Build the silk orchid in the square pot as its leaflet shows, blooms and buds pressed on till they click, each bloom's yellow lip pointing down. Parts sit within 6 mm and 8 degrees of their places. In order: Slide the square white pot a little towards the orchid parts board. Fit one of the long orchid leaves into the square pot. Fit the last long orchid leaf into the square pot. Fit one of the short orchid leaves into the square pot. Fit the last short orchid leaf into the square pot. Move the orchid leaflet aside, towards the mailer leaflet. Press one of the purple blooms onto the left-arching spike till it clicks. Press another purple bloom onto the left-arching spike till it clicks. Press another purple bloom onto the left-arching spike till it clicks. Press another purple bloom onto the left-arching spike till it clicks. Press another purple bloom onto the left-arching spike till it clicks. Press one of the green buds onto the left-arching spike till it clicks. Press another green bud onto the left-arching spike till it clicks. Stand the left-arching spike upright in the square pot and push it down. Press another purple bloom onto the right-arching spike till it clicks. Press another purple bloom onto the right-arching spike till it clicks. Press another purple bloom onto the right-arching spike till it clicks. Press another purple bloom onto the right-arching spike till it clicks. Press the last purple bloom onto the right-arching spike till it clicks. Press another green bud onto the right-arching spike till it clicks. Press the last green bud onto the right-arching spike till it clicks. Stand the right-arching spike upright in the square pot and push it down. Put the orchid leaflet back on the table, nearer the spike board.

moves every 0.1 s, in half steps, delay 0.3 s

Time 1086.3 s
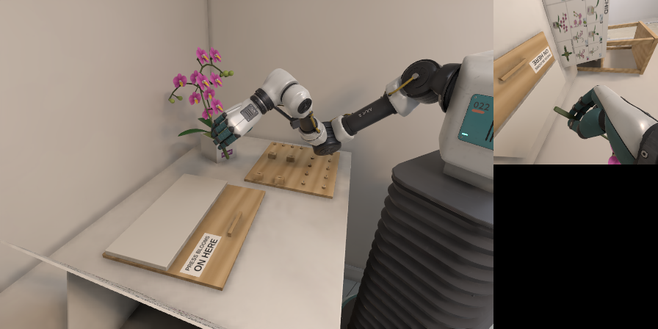C528 R487578428432566533459502409004t515536624i521556626m504553624r487549622l472550610e575593474

R498498513510504527500
R500500511508504520500
R501502507507502513500
R501500501
hold
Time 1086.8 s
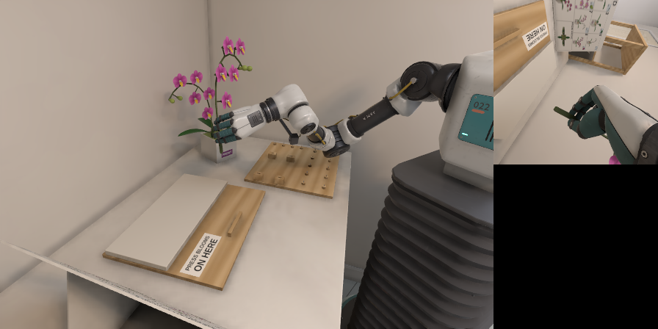C528 R485577434419542541454500411004t515536624i521556626m504553624r487548621l472550610e583597478

hold
hold
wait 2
R501496496
hold
hold
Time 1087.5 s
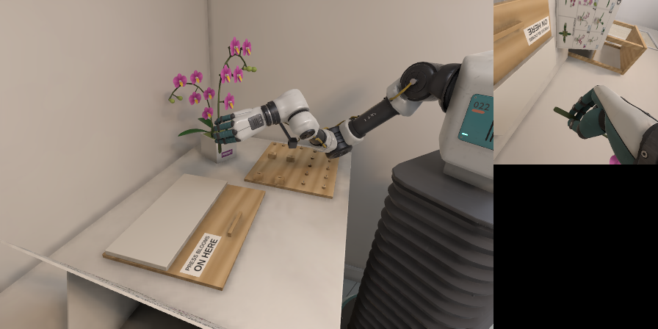C528 R485577434419540542455500411003t515536624i521556626m504553624r488548621l472550610e585598478

Rt499514495i500487495m500500501
hold
hold
Rm501498498 B499499496
B497496484
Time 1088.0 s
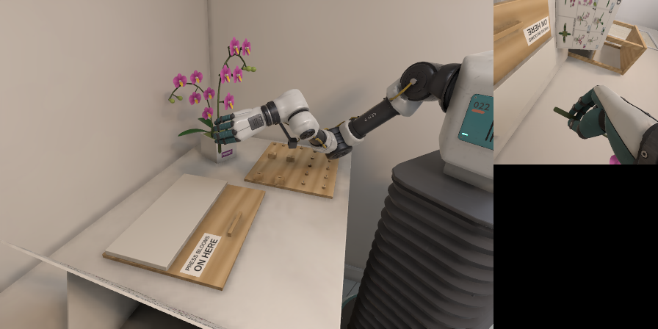C528 R485577434419540542455500411004t515536624i522556626m504554625r488548621l472550610e584598477

B493493467
B490489450
R507496504499500501500 B487487439
Rt500515495m500499500l502499499 B486485433
B485486433
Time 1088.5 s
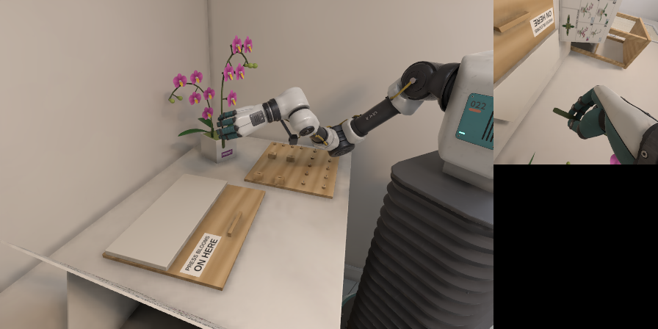C528 R489577451423540549447501415003t515536624i522555626m505553624r488548621l472551610e592598487

B487487438
B489489449
R500494493 B492492463
B496496480
Rt502515495l499500500
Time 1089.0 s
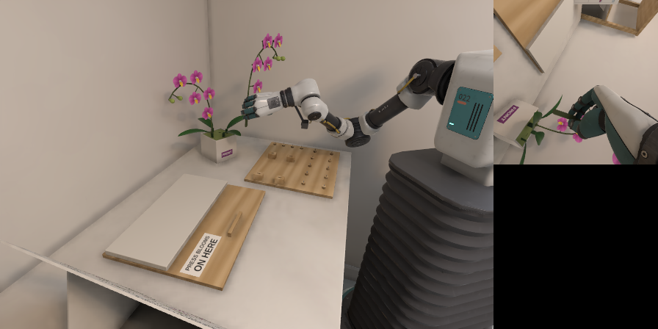C528 R510577499436540565428500430003t515536624i522555626m505553624r488547621l474550609e616598508

hold
hold
R500498500
hold
hold
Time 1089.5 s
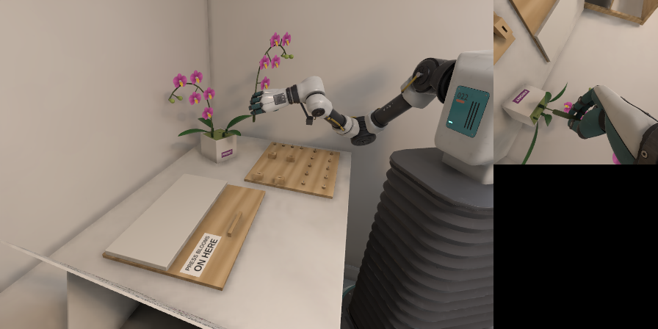C528 R511577502438540567427500432003t515536624i522555626m505553624r488547621l473551609e620598510

hold
hold
R481492511
R459488529
R434492550
R418502558
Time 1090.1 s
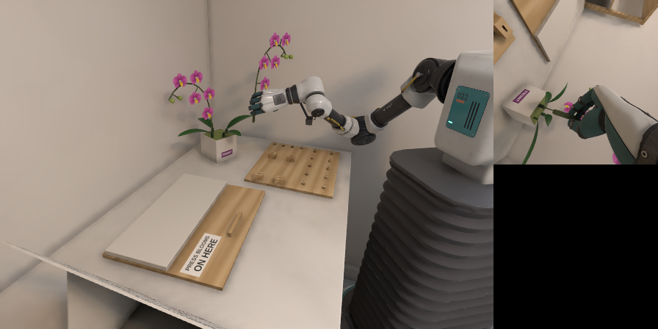C528 R511577503438540567427500432003t515536624i522555626m505553624r488547621l473551609e619598510

R411512564
R411522564500498500500
R414532563
R420542559t503514495i498487495l501499500
R435550546
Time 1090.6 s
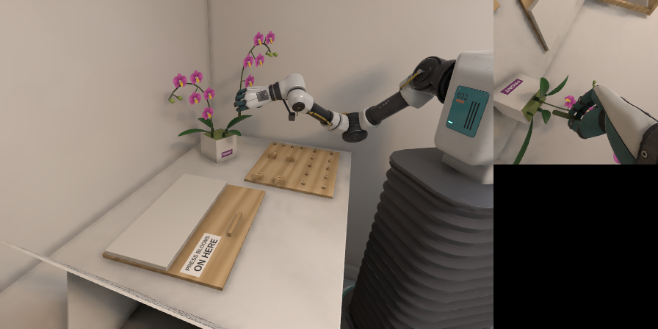C528 R493578516438541567427500432003t515536624i522555626m505553624r488547621l473551609e607594508

R452554535
R473550518
R489538508
R499520502
hold
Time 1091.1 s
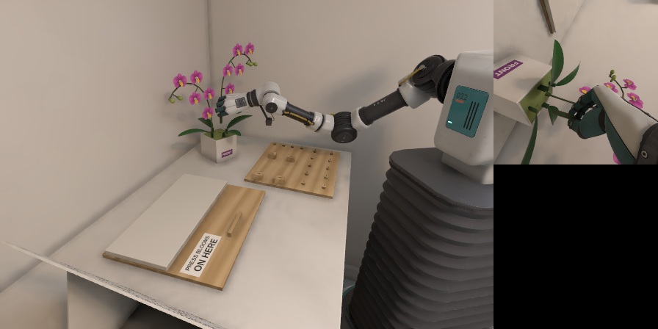C528 R476590528437541566427500431003t516536624i522556626m505553624r488547621l473550609e597592501

hold
hold
hold
hold
hold
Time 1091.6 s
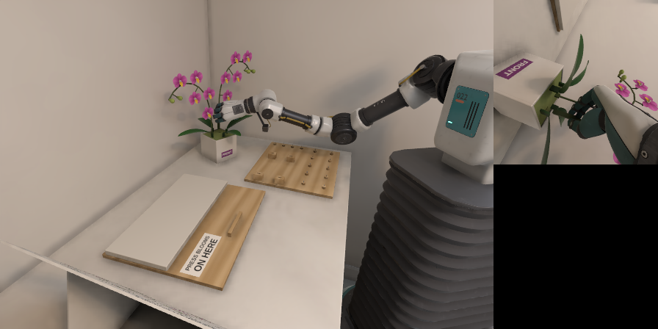C528 R475595529437541566427500431003t516536624i522556626m505553624r488547621l473550609e598593500

hold
R505496498495506497500
R507498499489512495500
R507500499487512494500
R505500498491510496500
R505498498495506497500
hold
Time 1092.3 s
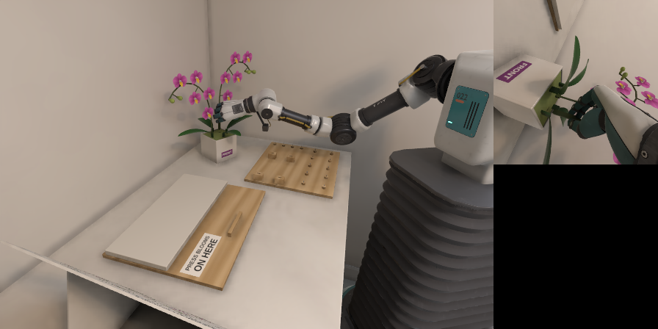C528 R476595529442546567424498436003t516536624i522556626m505553624r488547621l473550609e597593499

hold
Rt502514496m500500501
hold
R502498496m500499499
R500502496
